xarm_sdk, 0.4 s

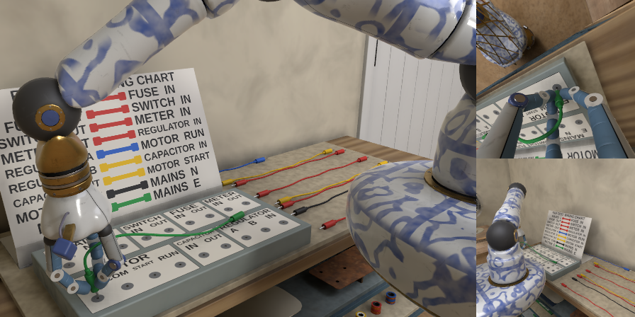R 360 467 83, 1 -13 -99, 86 51 -5, 5, tips 0 -8 143, 12 9 146, -9 -2 142. Base. Camera -195 664 461, 73 -60 -34, -63 -77 0
arm.set_servo_cartesian([359.6, 467.4, 83.2, -176.8, 6.9, 121.0])
arm.set_gripper_position(32)
arm.move_thumb(0.0, -7.9, 143.2)
arm.move_index(11.9, 9.3, 145.9)
arm.move_middle(-8.9, -1.6, 142.0)
base.move(0.0, 0.0, 0.0)

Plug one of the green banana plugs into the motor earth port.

arm.set_servo_cartesian([359.8, 465.8, 76.5, -176.5, 7.2, 121.1])
arm.set_gripper_position(2)
arm.move_thumb(0.0, 1.4, 138.2)
arm.move_index(-6.2, -3.0, 134.8)
arm.move_middle(6.5, -3.8, 134.2)
base.move(-0.2, 0.0, 0.0)
